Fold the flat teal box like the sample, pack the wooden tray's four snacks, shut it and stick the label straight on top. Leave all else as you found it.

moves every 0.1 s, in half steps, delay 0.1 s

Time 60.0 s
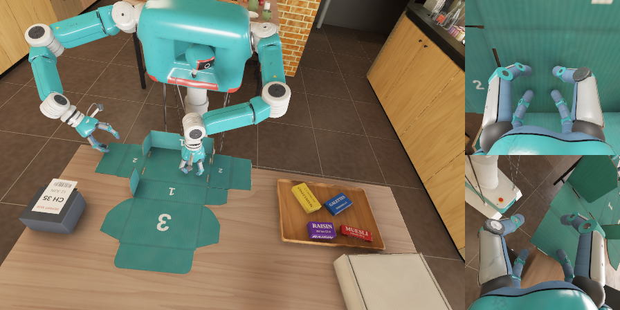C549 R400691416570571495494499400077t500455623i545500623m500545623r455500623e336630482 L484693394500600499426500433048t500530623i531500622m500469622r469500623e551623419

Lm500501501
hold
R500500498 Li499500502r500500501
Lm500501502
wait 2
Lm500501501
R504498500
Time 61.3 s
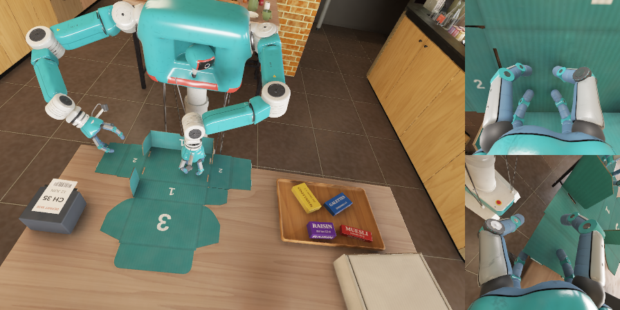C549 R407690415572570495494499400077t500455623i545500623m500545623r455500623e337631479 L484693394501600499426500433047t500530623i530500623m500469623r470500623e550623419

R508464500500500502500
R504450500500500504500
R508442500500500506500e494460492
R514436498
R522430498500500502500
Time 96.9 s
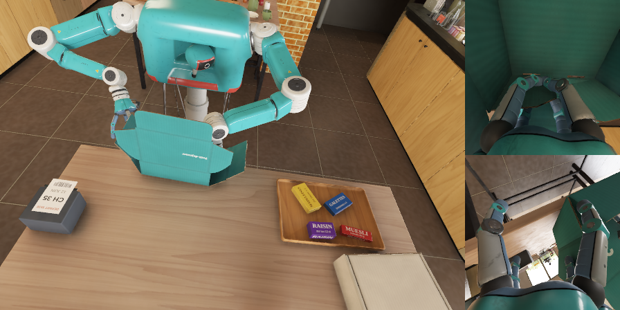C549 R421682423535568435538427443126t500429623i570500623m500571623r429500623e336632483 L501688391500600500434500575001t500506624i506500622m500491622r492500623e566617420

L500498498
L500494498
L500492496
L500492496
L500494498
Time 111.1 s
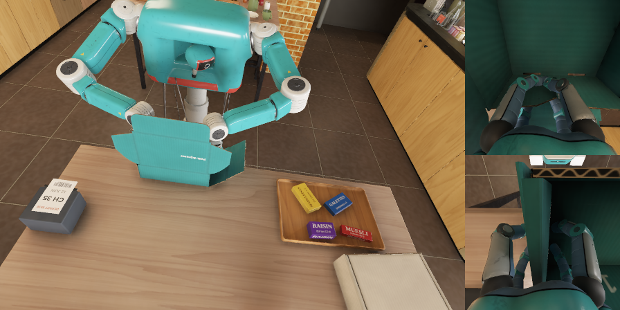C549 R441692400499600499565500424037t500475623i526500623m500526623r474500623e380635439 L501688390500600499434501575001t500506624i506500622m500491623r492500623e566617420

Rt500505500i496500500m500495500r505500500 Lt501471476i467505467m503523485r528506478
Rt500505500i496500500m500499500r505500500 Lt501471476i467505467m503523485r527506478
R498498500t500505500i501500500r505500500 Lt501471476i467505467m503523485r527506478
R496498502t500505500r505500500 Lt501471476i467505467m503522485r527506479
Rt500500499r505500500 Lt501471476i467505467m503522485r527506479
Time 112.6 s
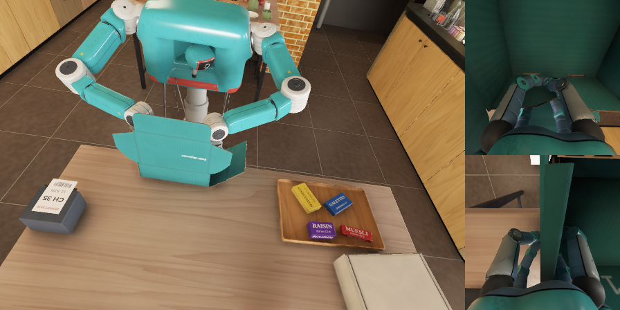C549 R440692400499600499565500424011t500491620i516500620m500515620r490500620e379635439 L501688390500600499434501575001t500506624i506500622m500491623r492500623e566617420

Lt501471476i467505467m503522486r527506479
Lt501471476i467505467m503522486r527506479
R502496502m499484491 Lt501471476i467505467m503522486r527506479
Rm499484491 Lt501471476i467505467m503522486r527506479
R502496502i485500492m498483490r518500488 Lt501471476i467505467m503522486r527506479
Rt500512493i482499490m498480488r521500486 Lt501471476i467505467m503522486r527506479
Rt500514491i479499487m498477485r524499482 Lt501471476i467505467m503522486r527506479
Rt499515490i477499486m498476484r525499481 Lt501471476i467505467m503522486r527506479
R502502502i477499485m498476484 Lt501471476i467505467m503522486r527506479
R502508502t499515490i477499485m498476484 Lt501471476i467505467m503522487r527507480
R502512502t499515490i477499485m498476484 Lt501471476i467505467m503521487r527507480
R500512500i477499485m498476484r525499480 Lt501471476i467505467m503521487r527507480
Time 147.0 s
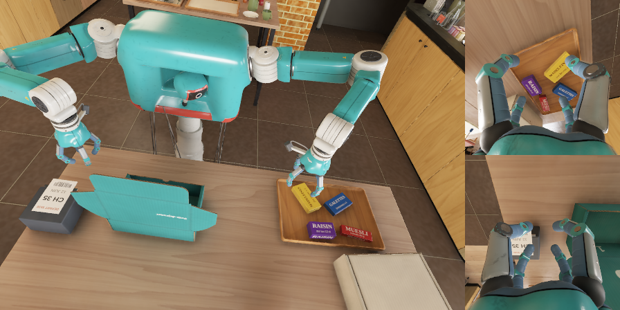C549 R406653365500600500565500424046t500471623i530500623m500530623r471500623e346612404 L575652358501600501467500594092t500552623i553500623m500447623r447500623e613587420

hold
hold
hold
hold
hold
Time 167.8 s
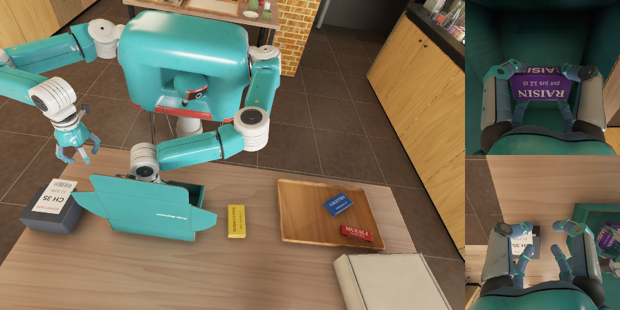C549 R406653366500600500565500424046t500471623i530500623m500530623r471500623e346612404 L458683346500600500437500578064t500539623i540500623m500462623r461500623e526613369

L500528502i484503496m502514497r515503496
L502518502i484503497m502514497r515503497
L502514502i484503497m502514497r515503497
L500514502i484503497m502514497r515503497
Li483503496m502514497r515503496
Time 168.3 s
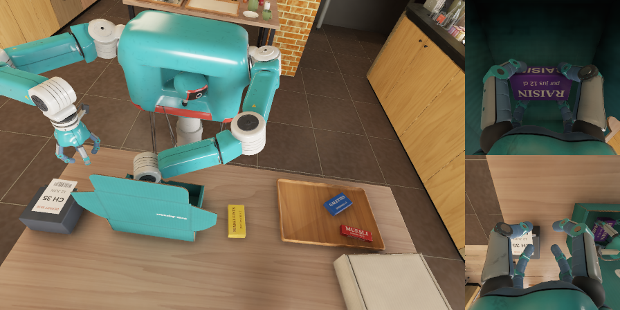C549 R406653366500600500565500424046t500471623i530500623m500530623r471500623e346612404 L458691346500600500437500578064t500539623i540500623m500462623r461500623e525619370

Li483503496m502513497r515503496
Li483503496m502513497r515503496
Li483503496m502513497r515503497
Li483503496m502513497r515503497
Li483503496m502513497r515503497
Li483503496m502513497r515503497
Li483503496m502513497r515503497
Li483503496m502513497r515503497
Li483504496m502513497r515504497
Lt500489497i483504496m502513497r515504497
Li483504496m502513497r515504497
L500498502i483504496m502513497r515504497
L500502502i483504497m502513498r515504497
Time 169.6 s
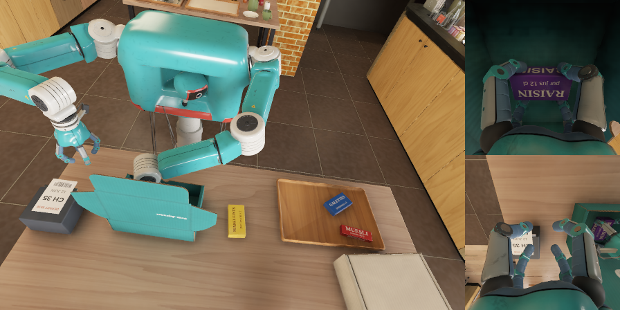C549 R406653366500600500565500424046t500471623i530500623m500530623r471500623e346612404 L458691346500600500437500578064t500539623i540500623m500462623r461500623e524619370

Li483504497m502513498r515504497
Li483504497m502513498r515504497
Li483504496m502513497r515504497
Li483504496m502513497r515504497
Li484504496m502513497r515504497
Lt500494499i492502499m501507499r508502499
L502498502t500501500i500500501m500500501r501500500
Lt500502500i501500500m500498500r498500500
Lt500502500i502500500m500497500r497500500
L500498502t500503500i503500500m500496500r496500500
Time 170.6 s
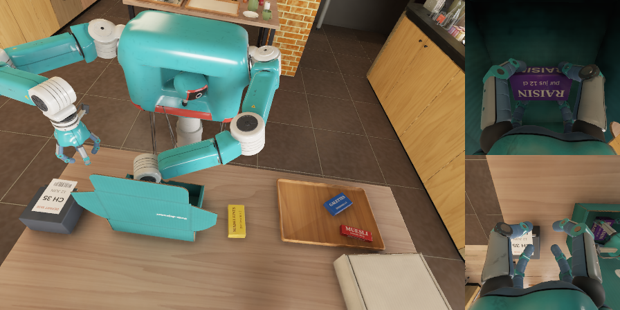C549 R406653366500600500565500424046t500471623i530500623m500530623r471500623e346612404 L458691346500600500437500578069t500541623i542500623m500459623r459500623e525619370

Lt500507500i507500500m500492500r492500500
Lt500511500i511500499m500488500r489500500
Lt500509500i509500499m500492500r492500500
L500470502t500504500i504500500r496500500
L500422502
L510396500m500499500
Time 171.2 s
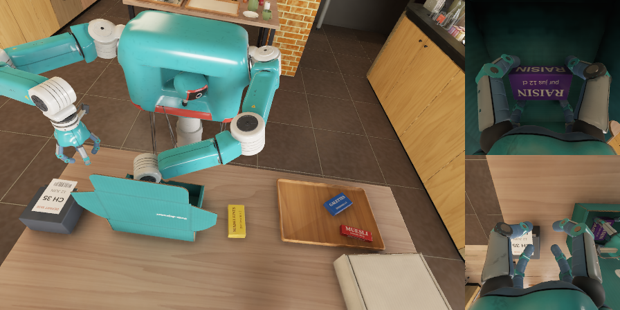C549 R406653366500600500565500424046t500471623i530500623m500530623r471500623e346612404 L458687346499600500437500578089t500552623i552500623m500449623r449500623e526615369

L530402502500498498500
L558430499500494498500t500502500i502500500m500497500r497500500
L590460497500494500500
L612482494502492500500t500504500i504500500m500496500r496500500
L624494494502490500500r497500500
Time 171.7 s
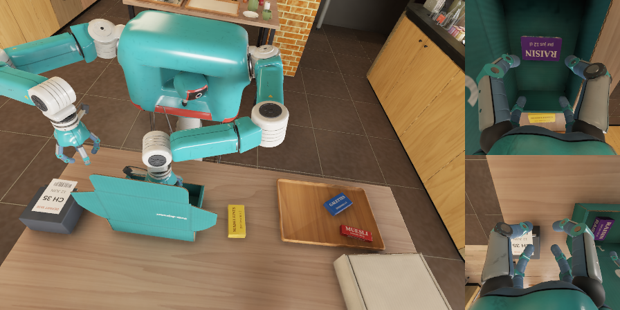C549 R406653366500600500565500424046t500471623i530500623m500530623r471500623e346612404 L470669345500600499435501576092t500553623i553500623m500447623r447500623e539605367

L628498496500490500500t500505500i505500500m500496500r496500500
L628498494500492500500
L626500494500492500500t500504500i504500500m500496500r496500500
L618506494500494498500t500502500
L610514492500496498500
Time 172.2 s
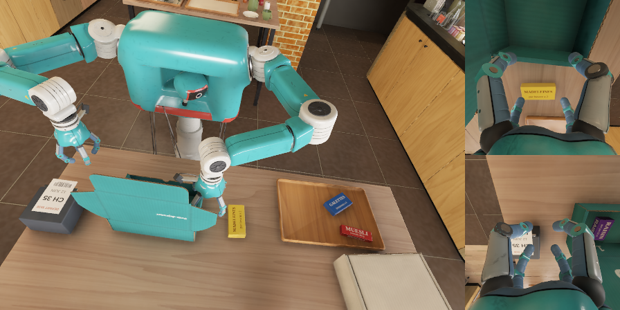C549 R406653366500600500565500424046t500471623i530500623m500530623r471500623e346612404 L507669343499600500428500569103t500559623i558500623m500442623r442500623e575603375

L604522490e571498537
L576522493
L534516497
L506510500
hold
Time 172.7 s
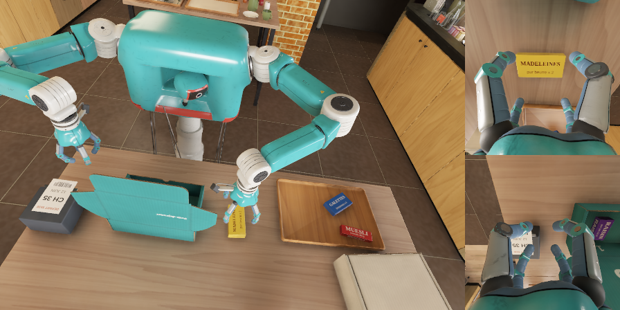C549 R406652366500600500565500424046t500471623i530500623m500530623r471500623e346612404 L526674342500600500427500569105t500559623i559500623m500441623r441500623e586604381

L500498502
hold
hold
L502536498
L506570494500502500500
L506570496
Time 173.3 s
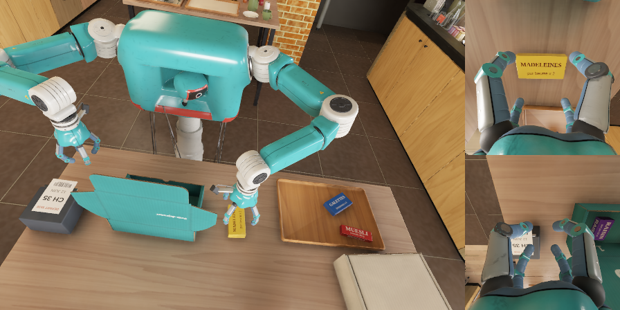C549 R406653366500600500565500424046t500471623i530500623m500530623r471500623e346612404 L526678341500600500427500569105t500559623i559500623m500441623r441500623e585606380

L504546498498502500500
L500534502
L500526502
L500514502
hold
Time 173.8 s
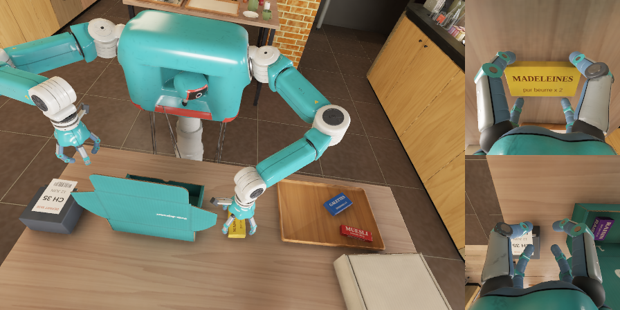C549 R406653366500600500565500424046t500471623i530500623m500530623r471500623e346612404 L527692340500600500428500570105t500559623i559500623m500441623r441500623e584613380

hold
Lt500494500i497500500m500504500r504500500
Lt500486500i489500500m500512500r512500500
Lr512500500
L500498502i489500500m500512500r512500500
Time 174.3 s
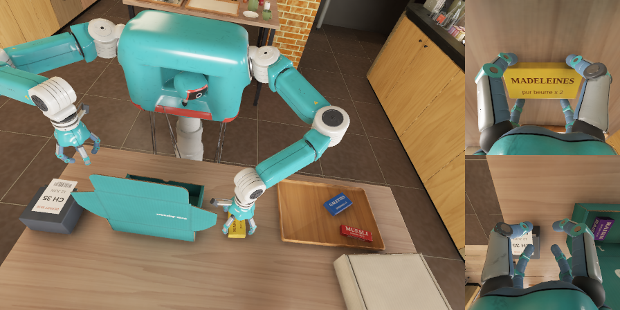C549 R406653366500600500565500424046t500471623i530500623m500530623r471500623e346612404 L527692341500600500428500570086t500548623i552500623m500449623r449500623e584614380

Li489500500m500512500r512500500
Lt500510500i489500500m500512500r499500500
Lt500506500i497500500m500502500r503500500
Lt500499500i492500499m500506499r508500499
Lt500491500i485500498m500514498r516500498
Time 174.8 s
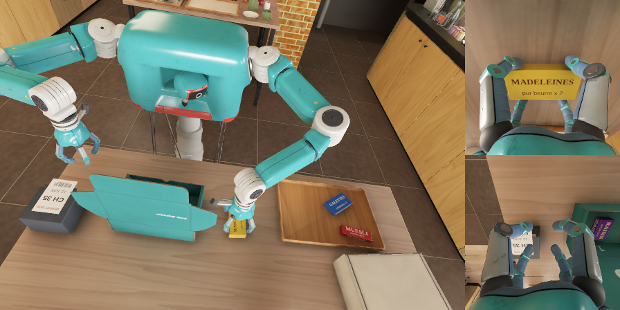C549 R406653366500600500565500424046t500471623i530500623m500530623r471500623e346612404 L527692341500600499428500570084t500552623i548500624m500455623r454500623e584614380

Lt500491500i483500498m500516498r516500498
Lm500515498
Lr512500499
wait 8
L500494502
L500476502
L500452500m501514498
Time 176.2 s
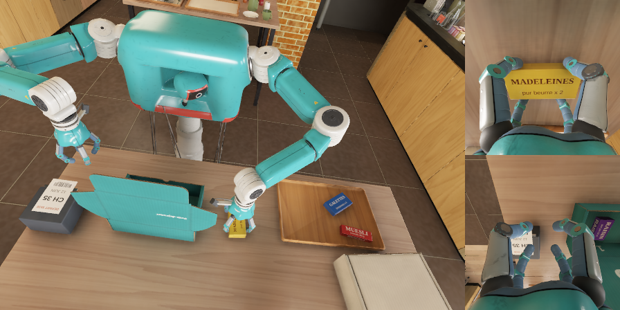C549 R406653366500600500565500424046t500471623i530500623m500530623r471500623e346612404 L527691341500600500428500570079t500549623i547500623m500457623r458500623e584613380

L496430502m501514498r511500498
L494416502m502514498
L492408504m502514498
L492412502m502514498
L494444502m502514498
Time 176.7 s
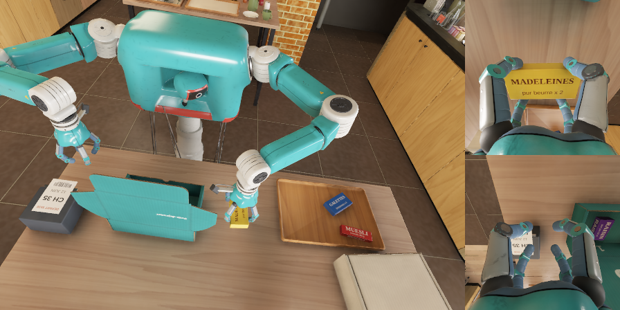C549 R406653366500600500565500424046t500471623i530500623m500530623r471500623e346612404 L526672341500600499428501570079t500549623i547500623m500457623r458500623e586604380

L498480502m502514498
Lm502514498
Lm502514498
L492498502m502514498
L450496505500504500500m502514498e462498477
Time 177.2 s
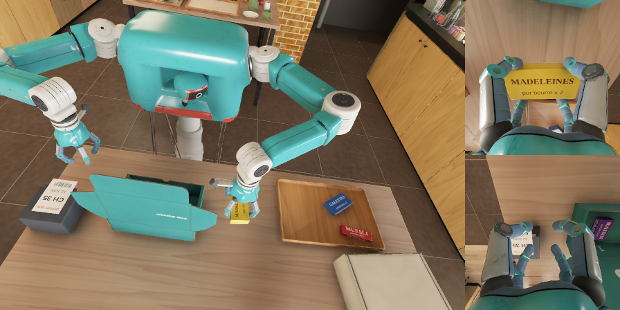C549 R406653366500600500565500424046t500471623i530500623m500530623r471500623e346612404 L524667341500600500428500570079t500549623i547500623m500457623r458500623e585601380

L404494507500508500500m503514498e431502461
L380494510500508500500m503514498e409502455
L380496512500508500500m503514498
L382494512500508502500m503514498
L386498512500508502500m503514498
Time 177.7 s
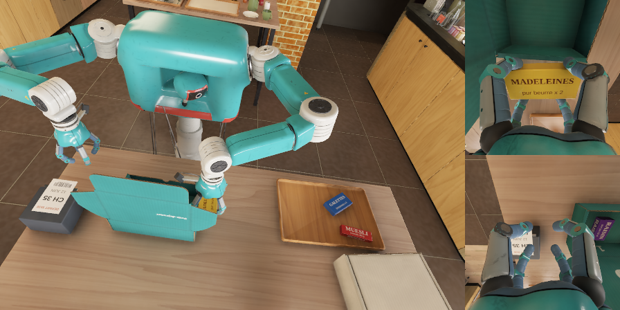C549 R406653366500600500565500424046t500471623i530500623m500530623r471500623e346612404 L498667343500600500433500574079t500549623i547500623m500457623r458500623e568602372

L404514509500508500500i483500498m503514498
L426532507m503514498
L456552505500502500500m503514498
L478568502m503514498
L492574502m503514498
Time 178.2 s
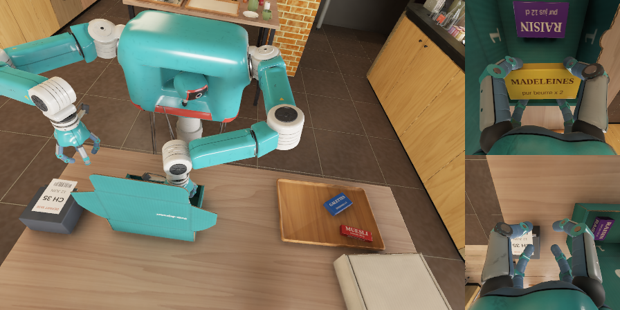C549 R406653366500600500565500424046t500471623i530500623m500530623r471500623e346612404 L478678344501600500436500577079t500549623i547500623m500457623r458500623e545610367

L500568502m503514498
L502548502m503514498
L500532502m503514498
L500520502m504514498
L502518502m504514498r510500499
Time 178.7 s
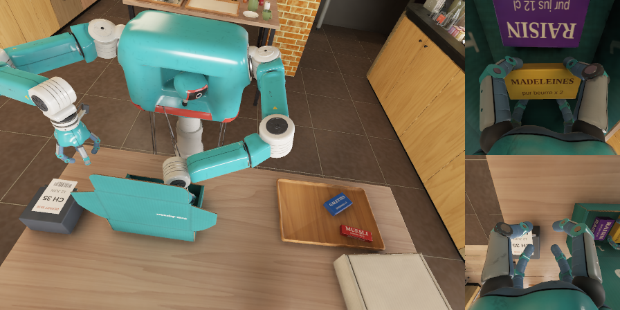C549 R406653366500600500565500424046t500471623i530500623m500530623r471500623e346612404 L477691344500600500437500577079t500549623i547500623m500457623r458500623e544617368

L502508502m504514498
Li484500499m504513498
Lm504513498
Li484500498m504513498
Lt500495500i488500499m503510499r507500499
Lt500498500i496500500m501503500r503500500
L500500502t500501500i501500500m500499500r499500500
Lt500502500i502500500m500498500r498500500
Lt500504500i503500500m500497500r497500500
Lt500504500i504500500m500496500r496500500
